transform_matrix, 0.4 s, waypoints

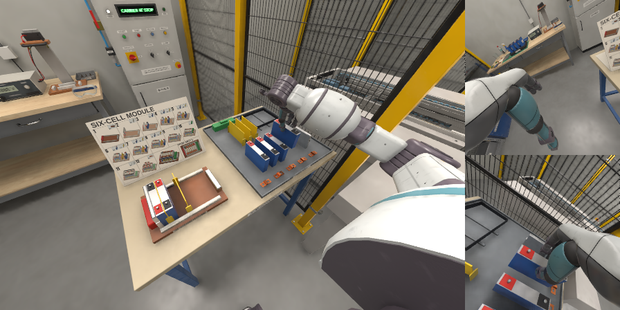R 609 -574 160, 1 -4 -100, 13 -99 4, 21, tips 21 37 153, 30 78 154, 5 79 154. L 457 518 330, 1 0 -100, -94 -34 0, 119, tips 21 13 152, 30 -130 154, 6 -130 154. Base. Head -28 46. Camera 169 -39 618, 61 -33 -72, -47 -88 0
right matrix: 0.991 0.133 0.008 0.609 0.134 -0.990 -0.042 -0.574 0.002 0.043 -0.999 0.160; gripper: 0.021; thumb: 0.021 0.037 0.153; index: 0.030 0.078 0.154; middle: 0.005 0.079 0.154
left matrix: 0.343 -0.939 0.005 0.457 -0.939 -0.343 -0.003 0.518 0.004 -0.004 -1.000 0.330; gripper: 0.119; thumb: 0.021 0.013 0.152; index: 0.030 -0.130 0.154; middle: 0.006 -0.130 0.154
base: 0.000 0.000 0.000
head: -0.488 0.802

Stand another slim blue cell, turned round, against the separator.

right matrix: 0.949 0.315 0.024 0.604 0.316 -0.947 -0.056 -0.544 0.005 0.060 -0.998 0.221; gripper: 0.006; thumb: 0.024 0.063 0.144; index: 0.030 0.062 0.148; middle: 0.006 0.069 0.150
left matrix: 0.343 -0.939 0.006 0.456 -0.939 -0.343 -0.004 0.519 0.006 -0.005 -1.000 0.330
